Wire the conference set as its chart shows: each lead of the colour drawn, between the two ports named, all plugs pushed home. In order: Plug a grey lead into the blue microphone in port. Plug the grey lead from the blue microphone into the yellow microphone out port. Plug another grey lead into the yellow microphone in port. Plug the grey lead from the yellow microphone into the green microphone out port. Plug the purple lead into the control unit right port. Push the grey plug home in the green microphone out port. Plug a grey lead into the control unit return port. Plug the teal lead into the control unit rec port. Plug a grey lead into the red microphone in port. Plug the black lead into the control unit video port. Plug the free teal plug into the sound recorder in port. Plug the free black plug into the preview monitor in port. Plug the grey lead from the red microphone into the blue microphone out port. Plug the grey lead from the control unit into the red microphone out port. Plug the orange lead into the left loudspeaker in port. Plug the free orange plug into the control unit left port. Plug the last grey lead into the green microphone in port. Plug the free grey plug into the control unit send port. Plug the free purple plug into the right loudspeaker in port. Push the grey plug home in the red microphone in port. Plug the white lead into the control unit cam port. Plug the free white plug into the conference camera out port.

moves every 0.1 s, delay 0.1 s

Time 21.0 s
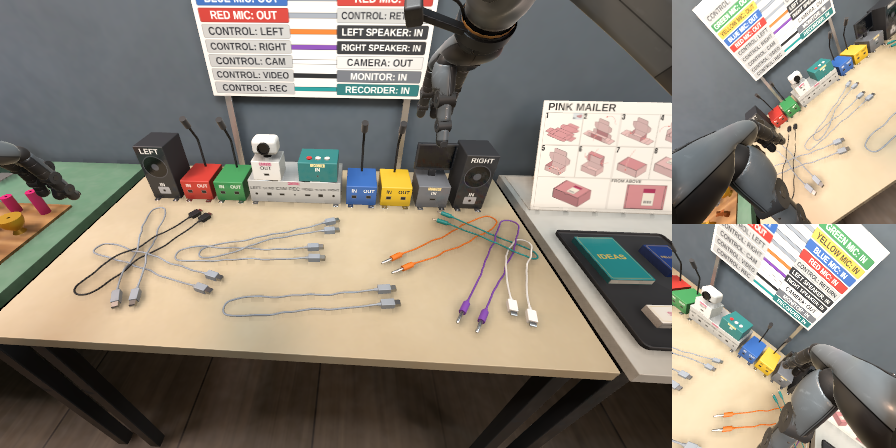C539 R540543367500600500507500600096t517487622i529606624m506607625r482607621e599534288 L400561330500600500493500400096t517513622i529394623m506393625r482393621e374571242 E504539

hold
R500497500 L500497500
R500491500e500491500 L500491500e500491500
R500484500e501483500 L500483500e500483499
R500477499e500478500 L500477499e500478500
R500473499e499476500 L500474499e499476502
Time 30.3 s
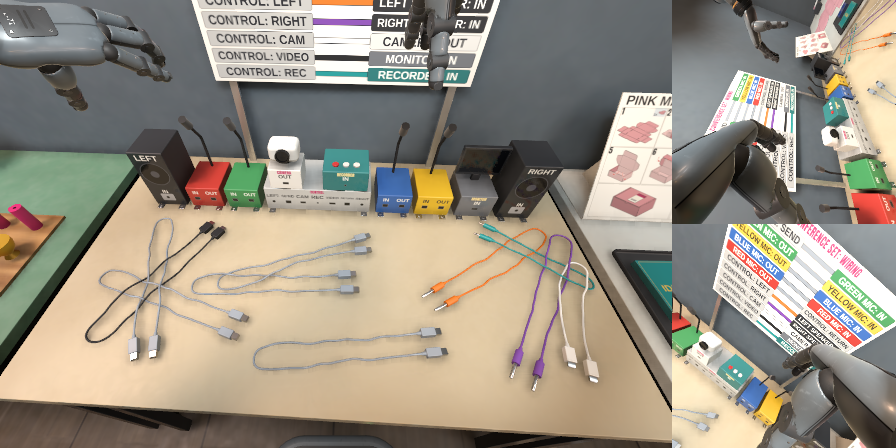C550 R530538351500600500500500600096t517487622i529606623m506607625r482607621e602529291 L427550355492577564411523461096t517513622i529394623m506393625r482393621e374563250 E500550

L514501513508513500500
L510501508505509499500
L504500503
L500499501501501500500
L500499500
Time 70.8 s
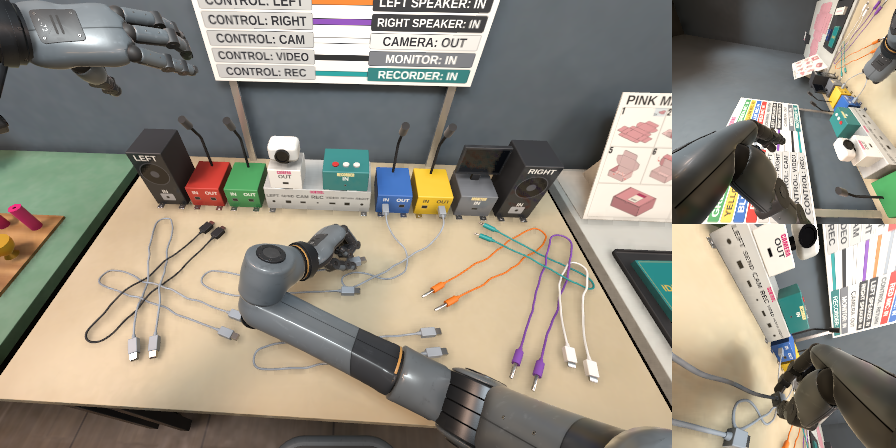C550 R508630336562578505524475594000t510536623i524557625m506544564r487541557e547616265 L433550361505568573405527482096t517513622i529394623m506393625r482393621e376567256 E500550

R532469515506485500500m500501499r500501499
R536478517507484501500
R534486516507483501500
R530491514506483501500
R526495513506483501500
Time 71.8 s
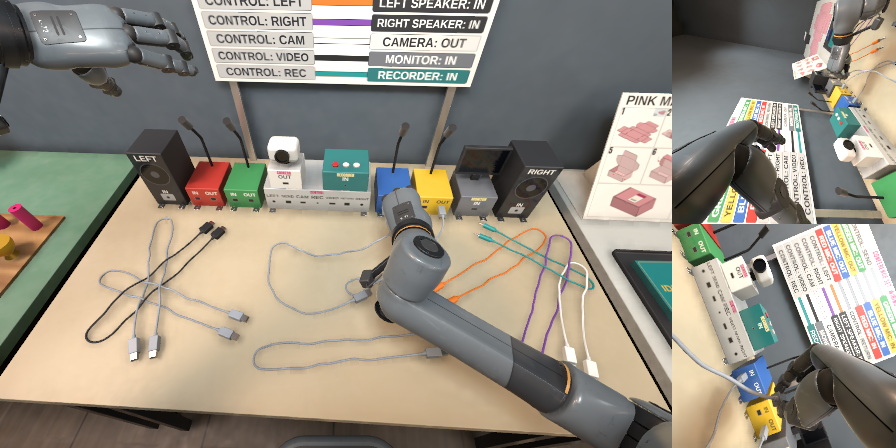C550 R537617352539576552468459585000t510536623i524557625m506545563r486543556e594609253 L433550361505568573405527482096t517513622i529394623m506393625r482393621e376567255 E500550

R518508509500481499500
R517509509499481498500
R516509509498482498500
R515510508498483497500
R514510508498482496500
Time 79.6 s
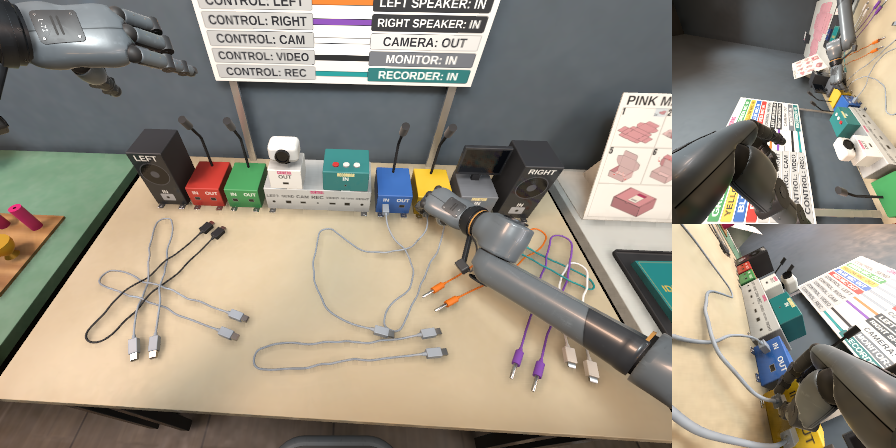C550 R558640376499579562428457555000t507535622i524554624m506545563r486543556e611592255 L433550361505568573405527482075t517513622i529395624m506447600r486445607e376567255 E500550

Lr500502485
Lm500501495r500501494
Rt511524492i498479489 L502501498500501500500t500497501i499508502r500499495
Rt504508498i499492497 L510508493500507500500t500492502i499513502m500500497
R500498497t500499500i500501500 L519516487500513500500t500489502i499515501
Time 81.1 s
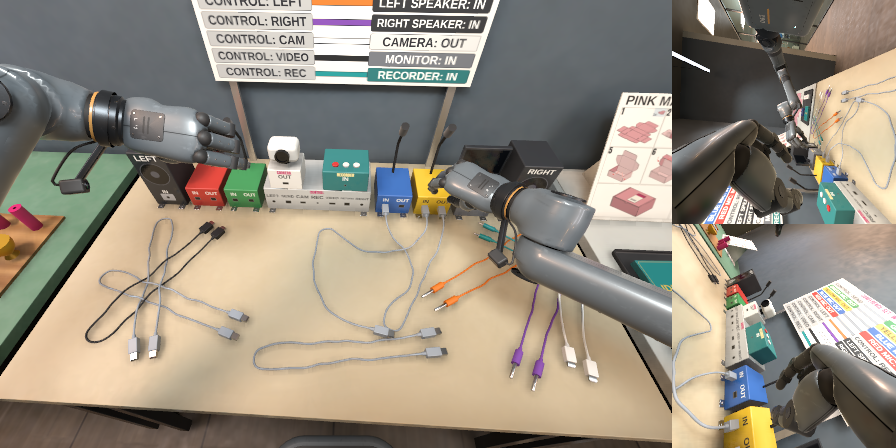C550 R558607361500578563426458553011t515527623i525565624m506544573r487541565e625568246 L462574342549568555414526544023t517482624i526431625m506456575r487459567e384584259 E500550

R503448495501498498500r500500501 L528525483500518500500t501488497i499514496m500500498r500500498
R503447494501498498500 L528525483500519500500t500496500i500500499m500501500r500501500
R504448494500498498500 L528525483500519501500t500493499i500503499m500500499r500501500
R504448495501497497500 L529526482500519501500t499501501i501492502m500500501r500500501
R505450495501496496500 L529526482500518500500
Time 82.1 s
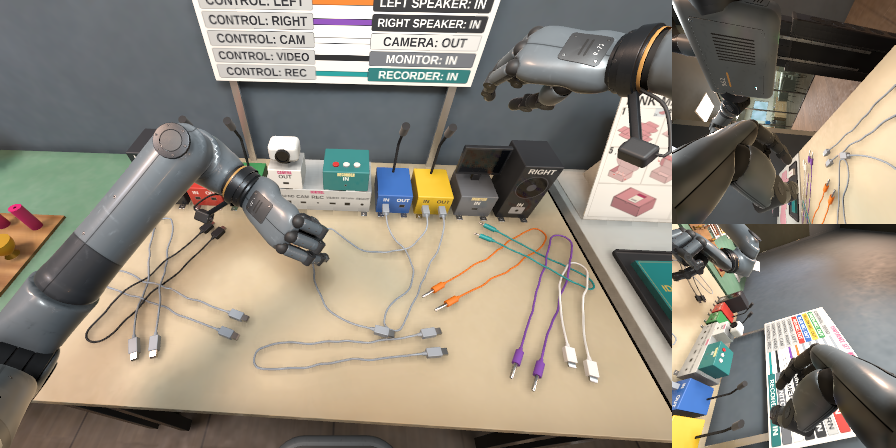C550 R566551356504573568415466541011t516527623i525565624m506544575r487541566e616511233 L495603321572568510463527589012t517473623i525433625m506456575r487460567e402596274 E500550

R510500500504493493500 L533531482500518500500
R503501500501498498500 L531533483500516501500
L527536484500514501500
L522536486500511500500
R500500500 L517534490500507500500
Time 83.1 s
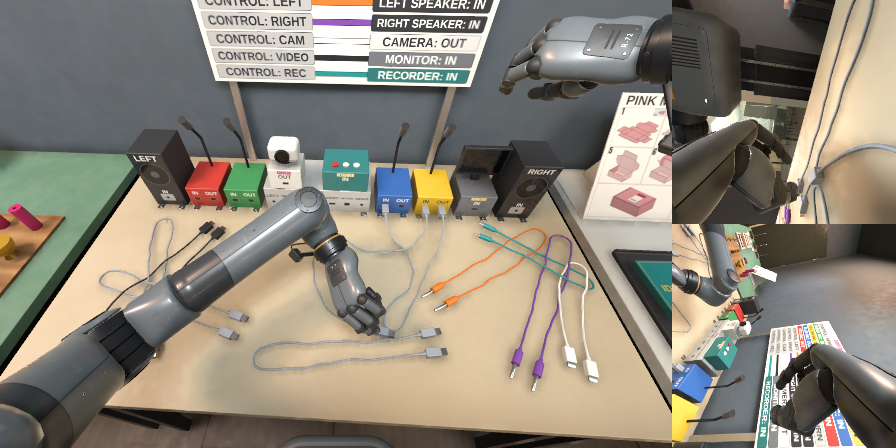C550 R570550355504568573408473530011t516527623i525565624m506544575r487541566e616511232 L519636305571568480502527596013t517474623i525433625m506456575r487460567e424604282 E500550

L500501500500500500500
hold
hold
hold
L502506498
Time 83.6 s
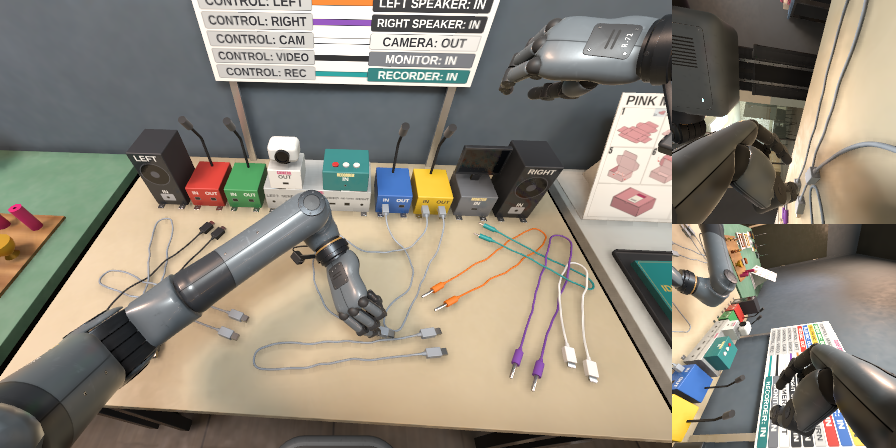C550 R570550355504568573408473530011t516527623i525565624m506544575r487541566e616511232 L519637305570568480502527596013t517474623i525433625m506456575r487460567e424604282 E500550

L504513497500498500500
L504515496
L503514496500499500500
L502512498500499500500
L501510500
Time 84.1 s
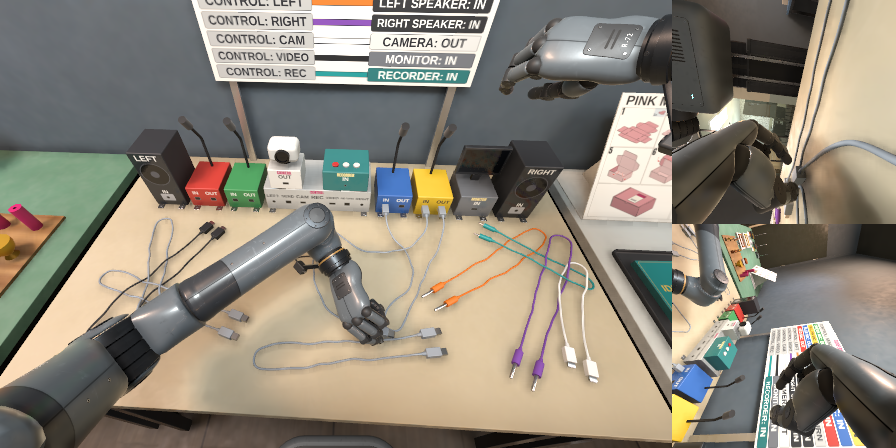C550 R570550355504568573408473530011t516527623i525565624m506544575r487541566e616511232 L521644303571568481500527596013t517474623i525433625m506456575r487460567e425605280 E500550

L500508500
L500505500
L500504500
hold
Lt503499501i500503500
Lt502497501i499505500
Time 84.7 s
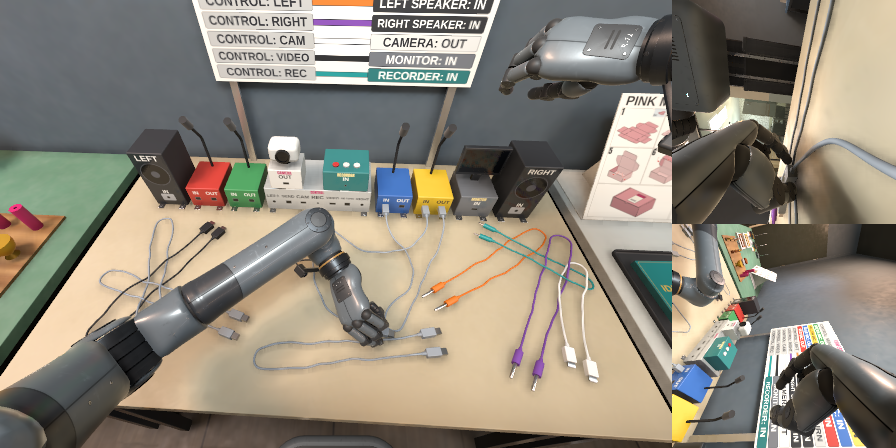C550 R570550355504568573408473530011t516527623i525565624m506544575r487541566e617511232 L521646304571568482500526597011t515472623i525433625m506456575r487460567e426606280 E500550

hold
Lt502496500i499505500
Lt503495500i500506500
Lt503495500i500506500
Lt502495500i499507499
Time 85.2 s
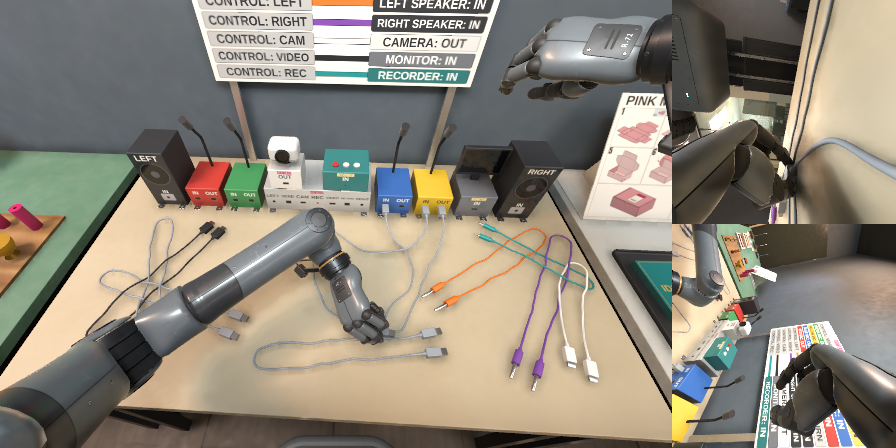C550 R570550355504568573408473530011t516527623i525565624m506544575r487541566e617511232 L521646304571568482500526596005t514468623i525439625m506456575r487460567e426606280 E500550

Lt502494499i499508498
Lt503483495i498519493m500500497r500500498
Lt505474490i498528487r500500497
Lt505472488i497530485m500500497
Lm500500497r500500497
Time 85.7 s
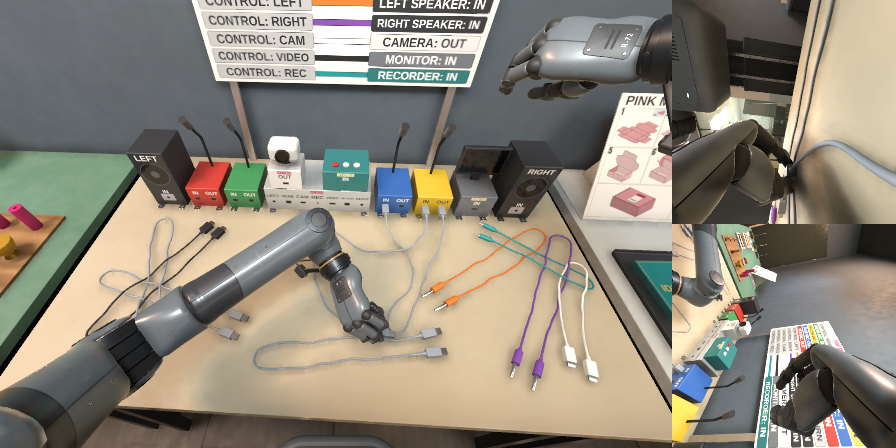C550 R570550355504568573408473530011t516527623i525565624m506544575r487541566e617511232 L521646304571568481500527596000t514465623i525441626m506456573r487460565e426606280 E500550

Lm500500497r500500497
Lt508475490m500500497
Lm500500497r500500497
L500501501
L500492500500499501500m500500497r500499497
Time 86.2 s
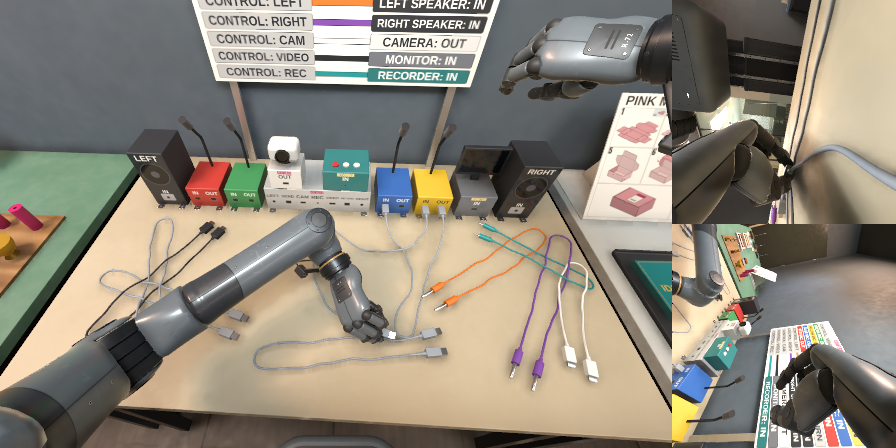C550 R570550355504568573408473530011t516527623i525565624m506544575r487541566e616511232 L521646304571568481500527596000t510463622i525441626m506456568r487460561e426606280 E500550

L499480500
L499468500500498500500t510478492i498526487m500500497r500499498
L498460500501497500500t509485496i498519492r500499498
L494455503500494500500t509489497i499515494m500499498
L488455509500490500500r500499499
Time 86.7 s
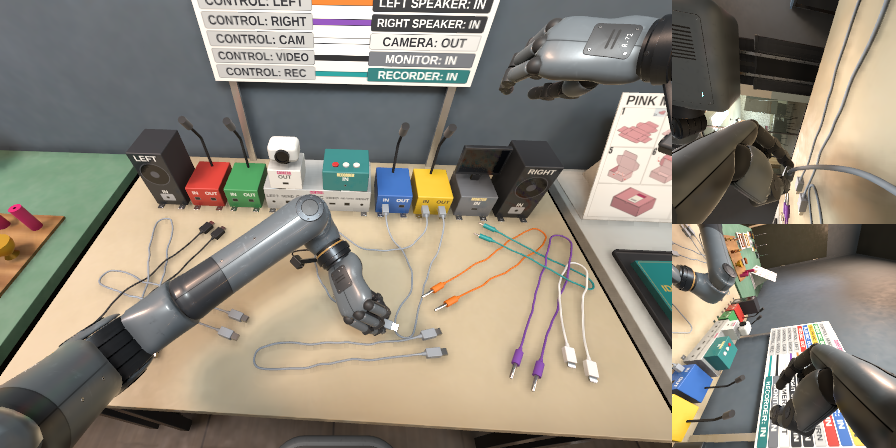C550 R570550355504568573408473530011t516527623i525565624m506544575r487541566e616511232 L521633304571568484496526596000t509463622i524442625m506456564r487458557e423605280 E500550

L481463514500486499500t507484495i498517493
L476471518500483499500t506481494i498520492
L474479520499482499500t506478492i498522490
L473485520499482500500t506480493i498520491e475494485
L474489521500482500500t507478492i498522490
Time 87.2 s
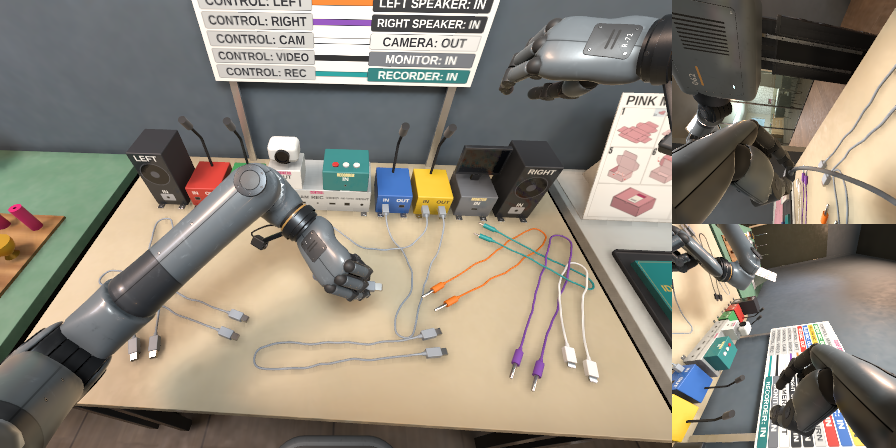C550 R570550355504568573408473530011t516527623i525565624m506544575r487541566e617511232 L511614313573568503471527592000t511465623i524443625m506455563r486457556e410602276 E500550

L474490521500482499500t507486496i499515494
L474491521500482499500i499513495
L474493522500482500500
L474495522500482500500t506486496
L473496522500481500500
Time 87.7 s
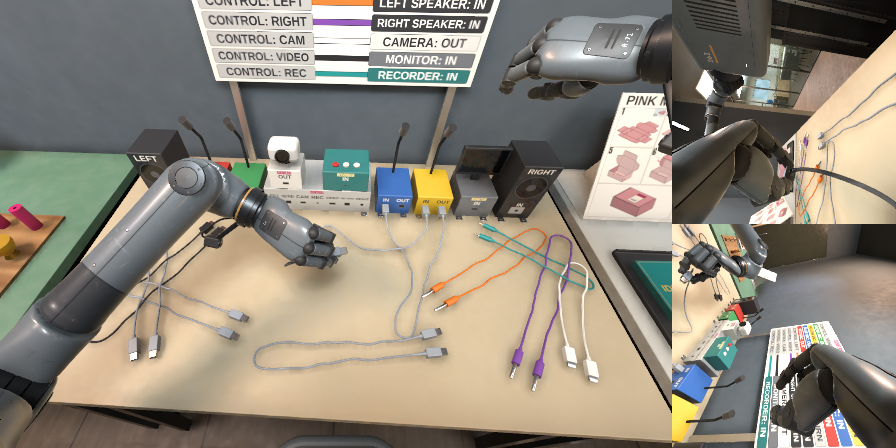C550 R570550355504568573408473530011t516527623i525565624m506544575r487541566e617511232 L496609326568568528442527577000t511465623i524442625m506455563r486457556e399599266 E500550

L473498522500481500500
L473500523500482500500
L473503523500482500500t506485496i499515494
L472506524501482500500t505486496i499514495
L472508524501481500500t505485495i499515494
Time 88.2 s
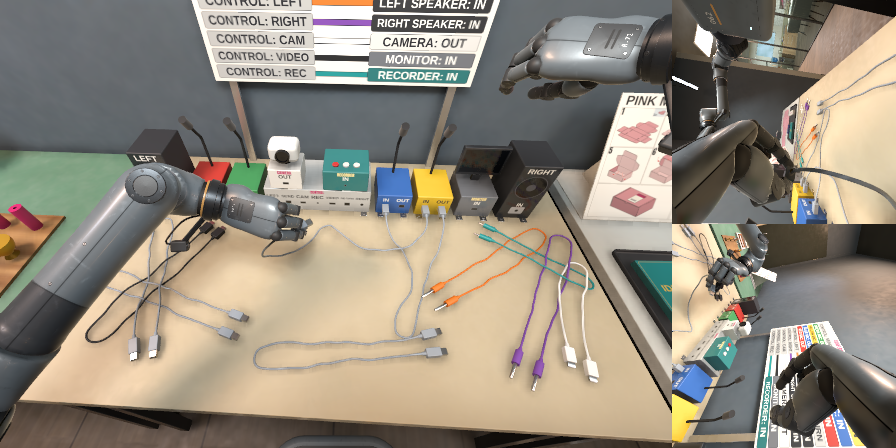C550 R570550355504568573408473530011t516527623i525565624m506544575r487541566e616511232 L481608339554569549419527552000t510465623i524442625m506455563r486457556e393598257 E500550

L472510524500481500500t505486496i499514495
L472513525500482500500t506484495i499517493
L471515526500482500500t506481494i498519492
L471517526500481500500t506479492i498522490
L472518525501481500500t507476491i498524489
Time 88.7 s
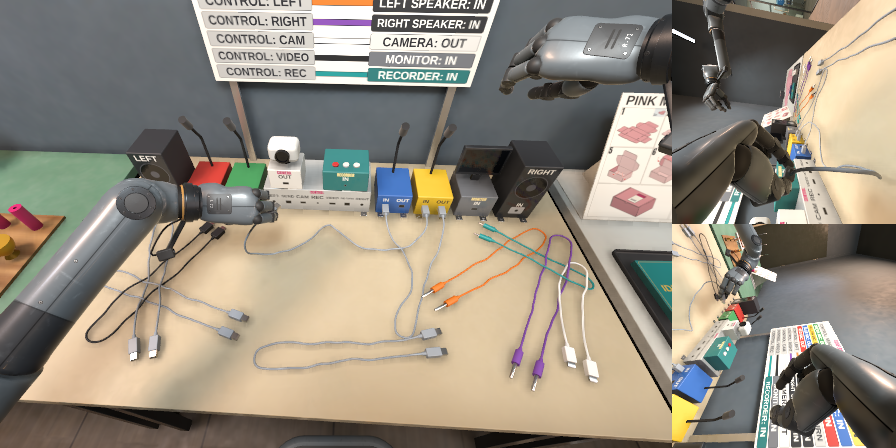C550 R570550355504568573408473530011t516527623i525565624m506544575r487541566e616511232 L464615353534569564406527521000t510465623i524442626m506455563r486457556e392599250 E500550

L472519525500481500500t508474490i498526487
L472519526500481500500t510474490i498527486
L475522527501484500500
L481526526500487500500
L490526522500492500500
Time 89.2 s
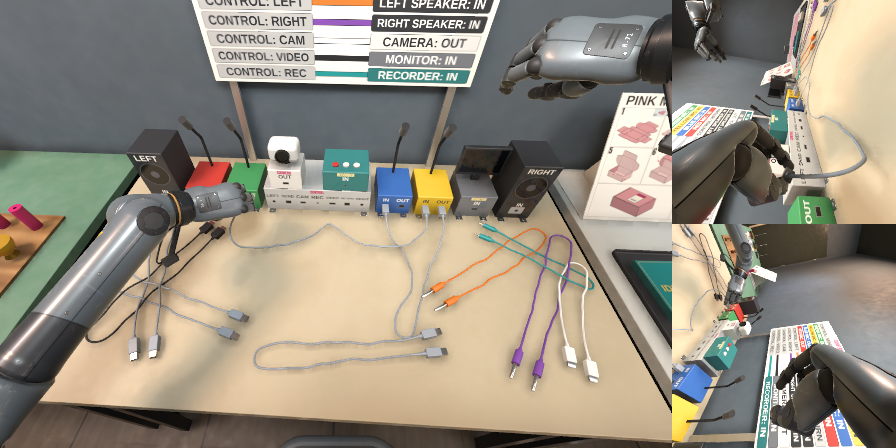C550 R570550355504568573408473530011t516527623i525565624m506544575r487541566e616511232 L448625368511568572404527489000t506462622i524444625m506455563r486457556e395602249 E500550

L497525517
L500521513501499501500
L501516509
L501510506t513478492i498523489
L501506503t513485496i499516494
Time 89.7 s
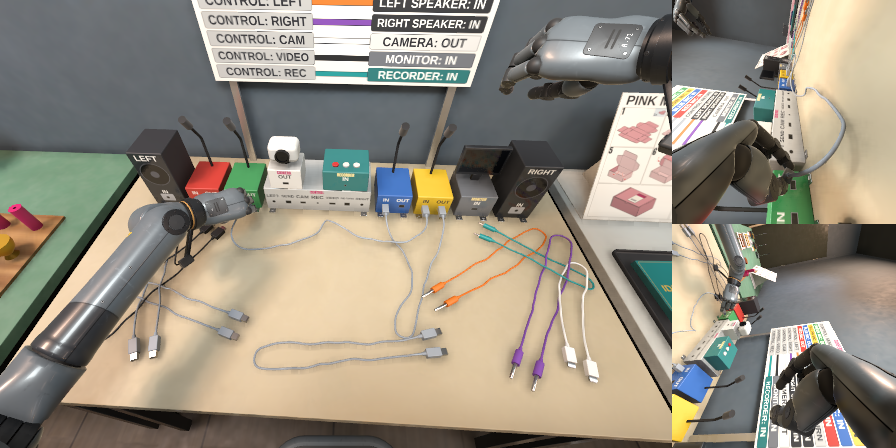C550 R570550355504568573408473530011t516527623i525565624m506544575r487541566e616511232 L445638377505568573405527482000t506463622i524444625m506455563r486457556e400605254 E500550

L501503501t512489497i499512495
hold
L500500500
Lt506486496
hold
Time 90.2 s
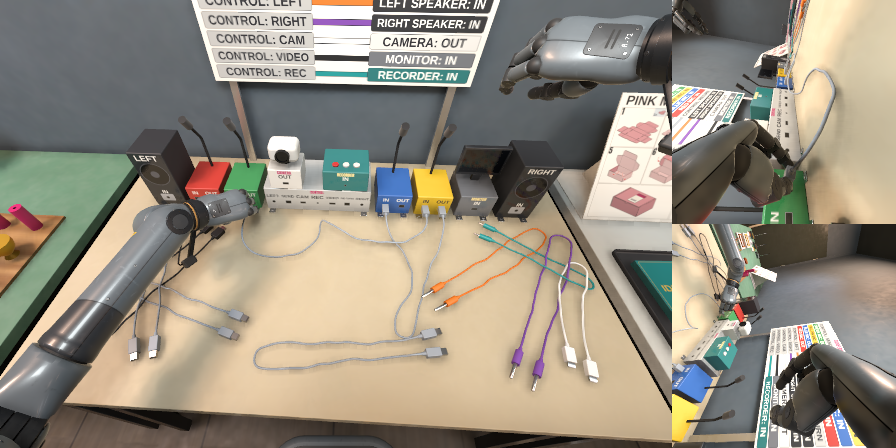C550 R570550355504568573408473530011t516527623i525565624m506544575r487541566e616511232 L445639378505568573405526482001t512466623i524442626m506455563r486457556e400605255 E500550

hold
L499501500499498495500
L499502500499496490500t504485496i499514495
L498502500500495488500
L498502499500495490500
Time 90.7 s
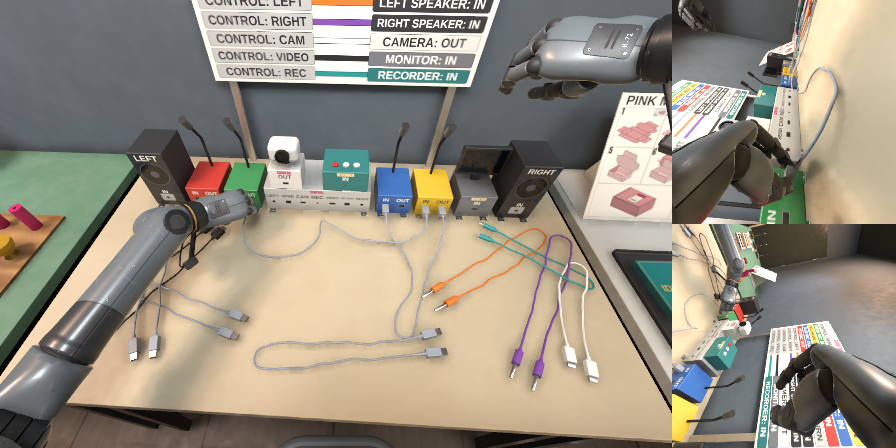C550 R570550355504568573408473530011t516527623i525565624m506544575r487541566e616511232 L445640378508568573408533479001t512466623i524442626m506455563r486457556e401606254 E500550

L499501499500497493500
hold
hold
hold
Lt504487496
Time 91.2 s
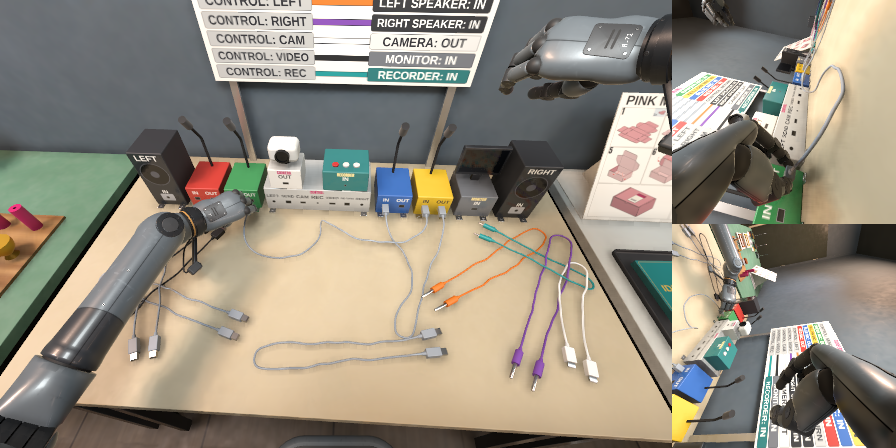C550 R570550355504568573408473530011t516527623i525565624m506544575r487541566e616511232 L444640378512567573413543475000t511465623i524442626m506455563r486457556e403608252 E500550

L500500500
hold
hold
L500500501500499499500
L500500502
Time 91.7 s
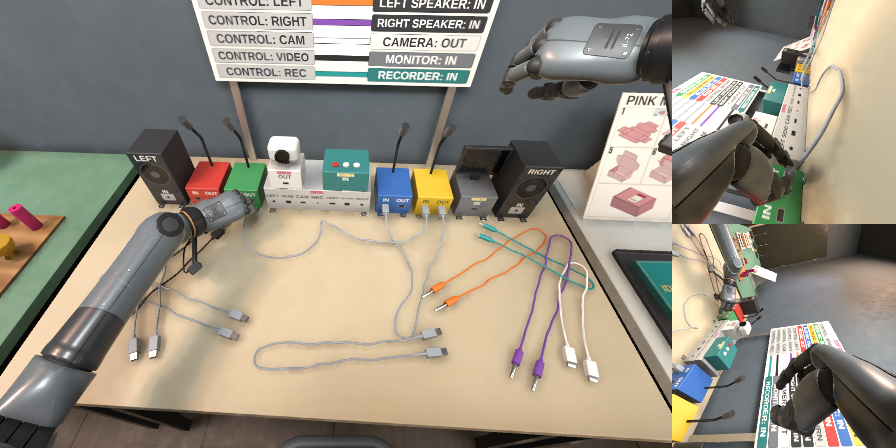C550 R570550355504568573408473530011t516527623i525565624m506544575r487541566e616511232 L444640378512567573413543475000t510465623i524442626m506455563r486457556e403608252 E500550

L500500503500499500500
L500500504
L500500505
L501500506
L501500505
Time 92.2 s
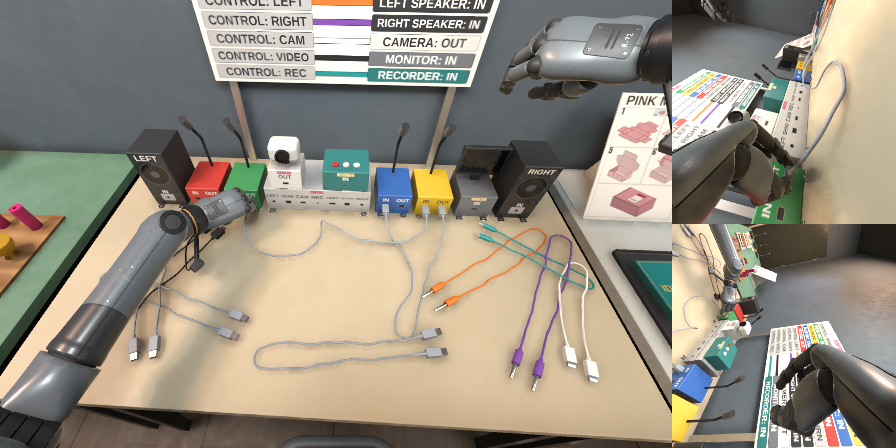C550 R570550355504568573408473530011t516527623i525565624m506544575r487541566e616511232 L444641380511567573414543473000t510465623i524442626m506455563r486457556e404608254 E500550

L500500503t504485495i499515494
Lt504482494i499517493
Lt505479493i499519492
Lt506477491i498521490
L500500502t507475490i498524488
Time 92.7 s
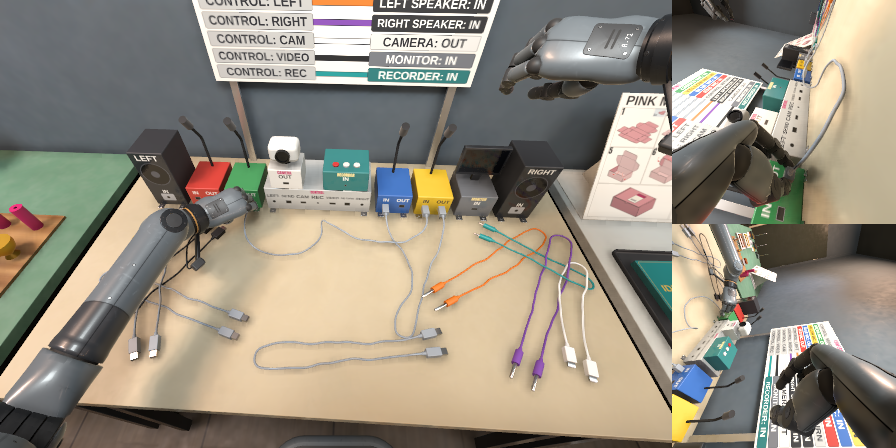C550 R570550355504568573408473530011t516527623i525565624m506544575r487541566e616511232 L445641381511567573414543473000t509465623i524443625m506455563r486457556e404608255 E500550

Lt507473489i498526487
L500500502500500500500
Lt509471488i498527486
L501500502500500498500t509469486i497529484
L501499502500500496500
L501500504
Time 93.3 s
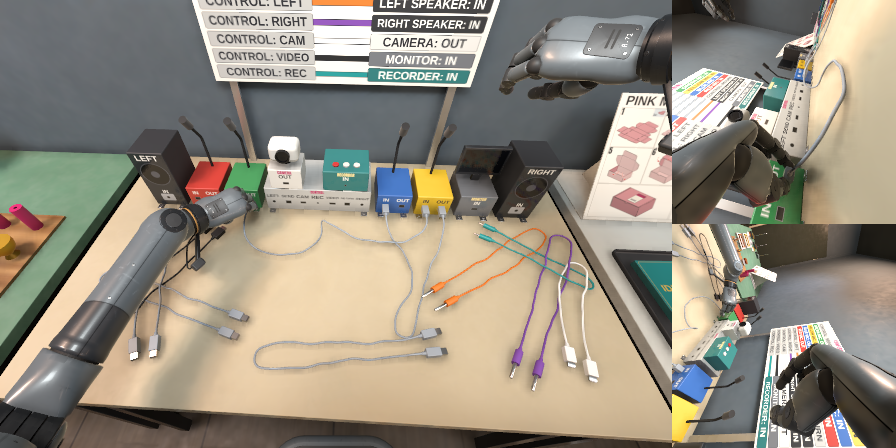C550 R570549355504568573408473530011t516527623i525565624m506544575r487541566e616511232 L445641381512567573415544473000t508464622i524444625m506455563r486457556e404608255 E500550

L501501506
L502501508
L502501510
L501501511
L501502512
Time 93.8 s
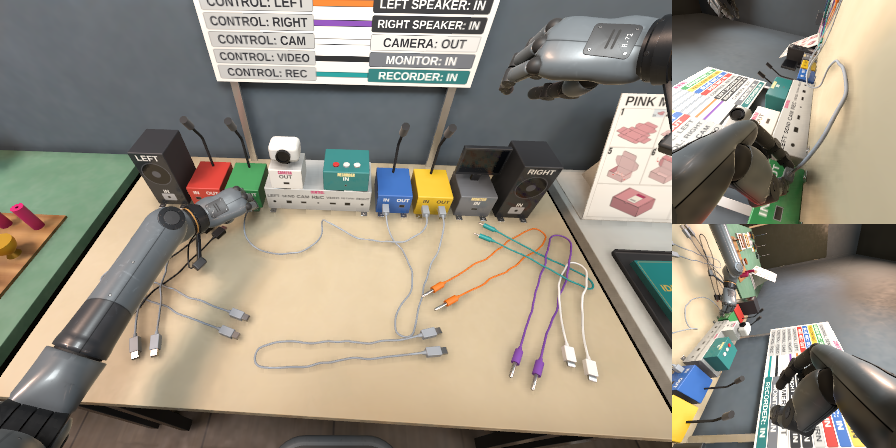C550 R570549356504568573408473530011t516527623i525565624m506544575r487541566e617511233 L445641382514567573416547473000t507464622i524445624m506455563r486457556e405609257 E500550

L501502513t514469487i498529483
R501502503 L502502514
L502502514
L501502514
L499503514i498525485
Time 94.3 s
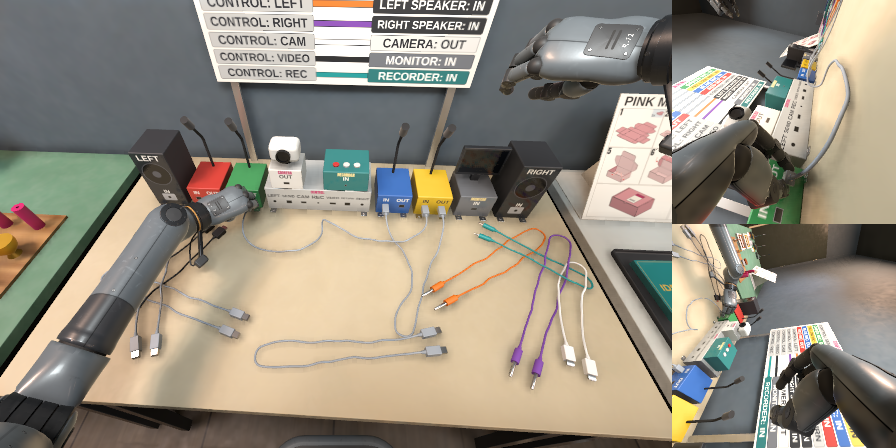C550 R570549356504568573408473530011t516527623i525565624m506544575r487541566e617511233 L445641384514567573416547473000t506467622i524450623m506455563r486457556e406609259 E500550

R500503506 L499502512
L499500508
L499499504
L499499502
L499499501
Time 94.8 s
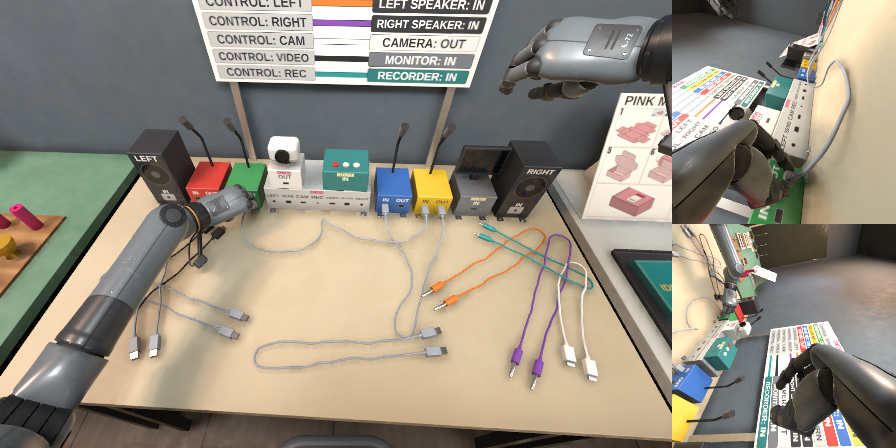C550 R570549356504568573408473530011t516527623i525565624m506544575r487541566e617511232 L445641383514567573416546473000t505468622i524450623m506455563r486457556e405609257 E500550

R500500501 L499499501
R499500501 L499499501
hold
hold
L501499501t515465486i498526484
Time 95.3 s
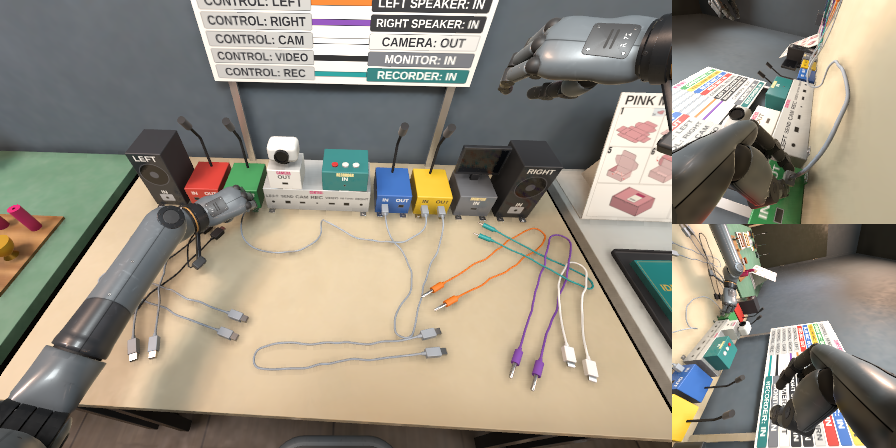C550 R570550356504568573408473530011t516527623i525565624m506544575r487541566e616511232 L445641382514567573416547473000t505467622i524449623m506455563r486457556e405609256 E500550

L502499501500500500500t515464485i498527483
L502500503
L502500505
R501500500 L502501507
L503501509
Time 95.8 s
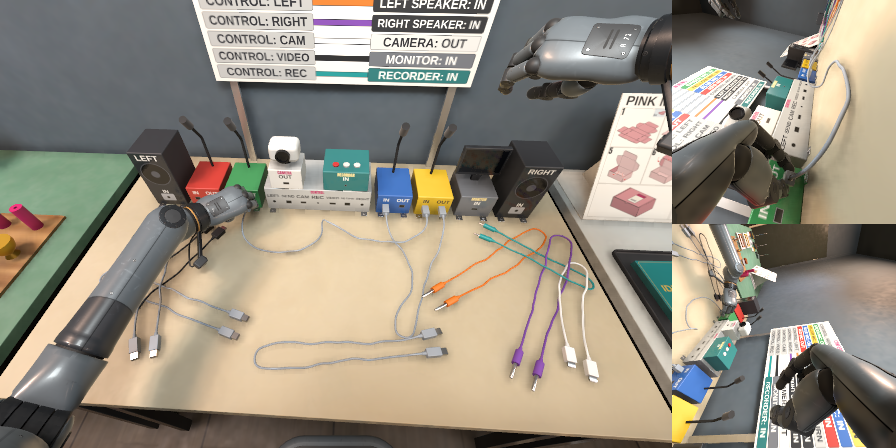C550 R570549356504568573408473530011t516527623i525565624m506544575r487541566e617511232 L445641383514567573416547473000t505467622i524450623m506455563r486457556e406609257 E500550

R501501502 L502502511
L502502513
R502502503 L503502515
L503503516
L502503517
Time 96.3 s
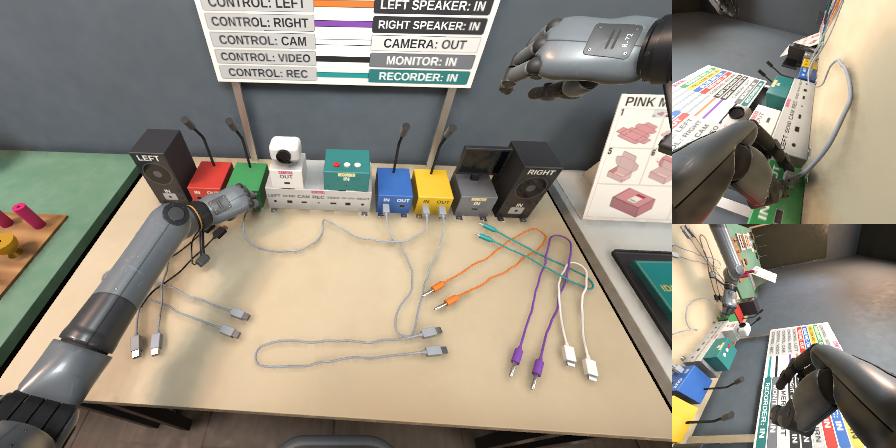C550 R570549356504568573408473530011t516527623i525565624m506544575r487541566e617511233 L446641385514567572416547472000t505468623i524451622m506455563r486457556e407609260 E500550

L501503516
hold
L500503512
L500501507
R499503506 L499499501
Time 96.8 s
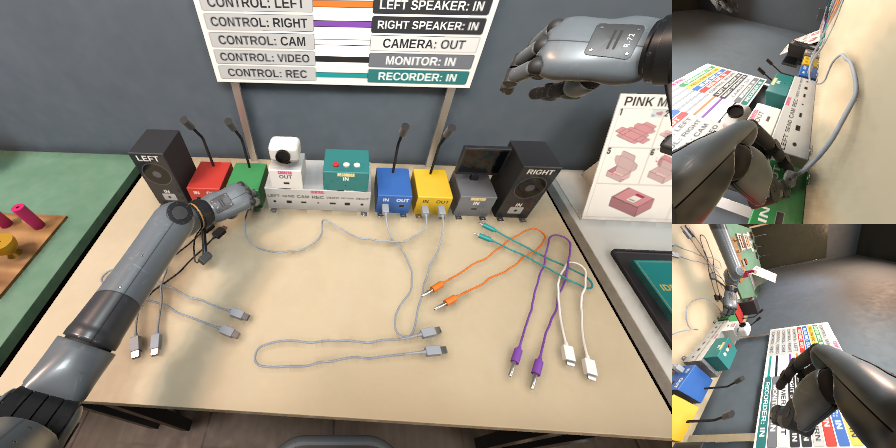C550 R570549356504568573408473530011t516527623i525565624m506544575r487541566e616511233 L446641386513567573416547471000t506469623i524451622m506455563r486457556e407609261 E500550

L499499499
L500499498
R499499500 L500499498
L499499498
hold
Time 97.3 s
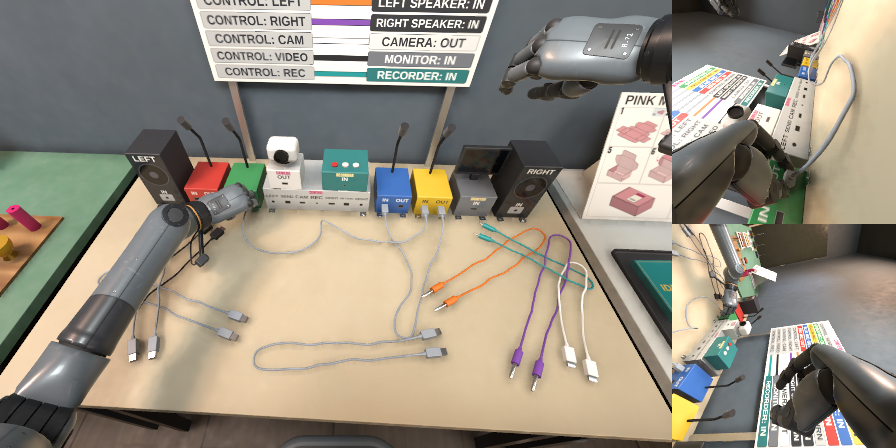C550 R570550355504568573408473530011t516527623i525565624m506544575r487541566e617511232 L446641383513567573416547472000t505468623i524450623m506455563r486457556e406609257 E500550

hold
L500499498
L501499498
L501500500
L501500502
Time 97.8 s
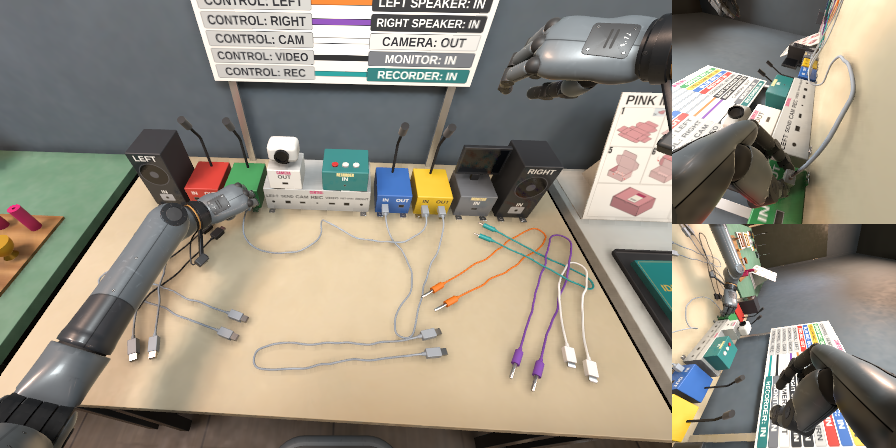C550 R569550356504568573408473530011t516527623i525565624m506544575r487541566e616511232 L446641383514567573416547473000t505467623i524450623m506455563r486457556e406609257 E500550

L501501505
R501500500 L502502507
R501501501 L501502509
L501503511
R501502503 L502503513
